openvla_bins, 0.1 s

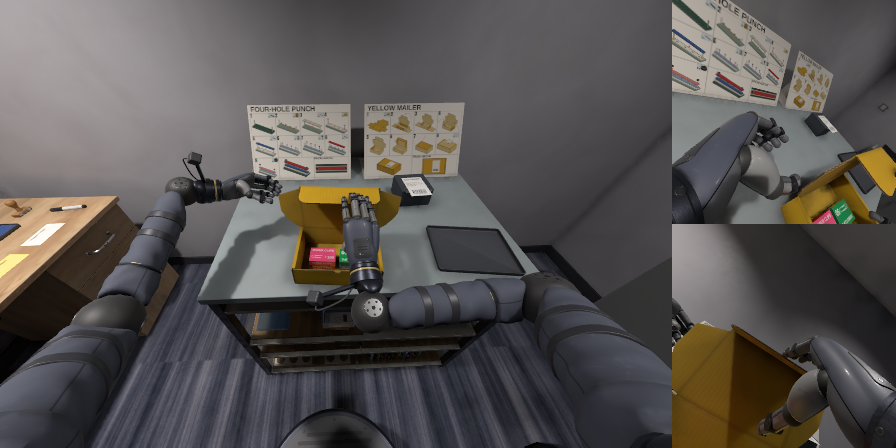R 28 -7 549, -9 -36 93, -3 -93 -37, 96, tips 16 -12 123, 21 99 126, 4 106 125, -12 106 122, -28 105 102. L -183 -89 652, 92 37 11, -18 67 -72, 49, tips 15 -15 124, 21 -79 125, 4 -79 125, -12 -80 122, -28 -82 109. Base. Head -2 44. Camera 1410, 0 -72 -69

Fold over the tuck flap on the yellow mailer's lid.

124 119 127 135 131 130 255 128 128 128 128 129 128 128 128 128 128 128 128 128 128 128 128 128 128 128 128 128 132 128 128 128 128 128 128 128 128 128 128 128 128 128 128 128 128 128 128 128 128
